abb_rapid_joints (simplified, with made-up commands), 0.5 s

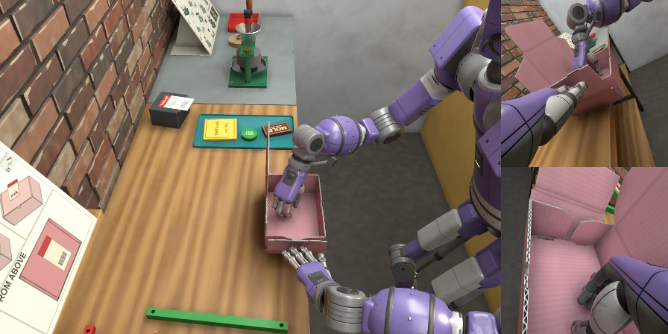R joints 49 12 -31 91 34 -79 -20, 492 -30 800, -8 -10 -99, 60 79 -13, 23, tips 15 28 124, 21 66 125, 4 66 125, -12 66 122. L joints 47 63 -38 91 112 -53 -71, 457 267 851, 9 -19 -98, -37 90 -21, 29, tips 56 -104 75, 27 -143 97, 4 -152 103, -18 -145 97. Torso joints 452. Base. Camera 566 803 1752, 4 -73 -69, -100 -5 -1
T_ROB_R: MoveAbsJ [48.6,12.1,-31.1,91.3,33.8,-78.7,-20.3], v10, fine, tool0;
T_ROB_R: g_MoveTo 22.6;
T_ROB_R: Set_thumb [15.0,28.3,124.1];
T_ROB_R: Set_index [21.1,65.8,125.3];
T_ROB_R: Set_middle [3.9,66.0,125.1];
T_ROB_R: Set_ring [-12.2,65.9,121.7];
T_ROB_L: MoveAbsJ [46.9,63.5,-38.0,91.1,111.7,-53.2,-70.7], v10, fine, tool0;
T_ROB_L: g_MoveTo 29.1;
T_ROB_L: Set_thumb [56.0,-103.7,74.6];
T_ROB_L: Set_index [26.6,-143.2,97.0];
T_ROB_L: Set_middle [4.1,-152.5,103.5];
T_ROB_L: Set_ring [-17.9,-144.9,97.4];
Set_torso [452.2];
Set_base [0.0,0.0,0.0];

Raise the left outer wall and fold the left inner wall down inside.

T_ROB_R: MoveAbsJ [48.5,11.9,-31.6,90.3,33.3,-78.4,-20.5], v20, fine, tool0;
T_ROB_R: g_MoveTo 30.1;
T_ROB_R: Set_thumb [14.2,28.0,124.9];
T_ROB_R: Set_index [21.8,80.1,127.8];
T_ROB_R: Set_middle [3.9,66.2,125.1];
T_ROB_R: Set_ring [-12.2,66.0,121.7];
T_ROB_L: MoveAbsJ [57.5,59.0,-44.2,94.9,101.6,-54.3,-55.6], v150, fine, tool0;
T_ROB_L: g_MoveTo 29.9;
T_ROB_L: Set_index [27.0,-144.0,96.0];
T_ROB_L: Set_middle [4.2,-154.4,100.5];
T_ROB_L: Set_ring [-17.6,-144.8,97.3];
Set_base [-0.1,0.0,0.0];
